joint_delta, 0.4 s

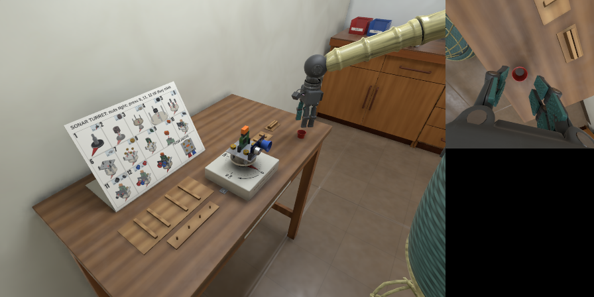R joints 92 56 64 100 87 66 -17, 726 -355 88, 0 0 -100, 88 -48 0, 52. Torso joints 838. Base. Camera 137 490 648, 66 -46 -59, -58 -82 0

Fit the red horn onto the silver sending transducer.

R472484487479487465498506 B500500500
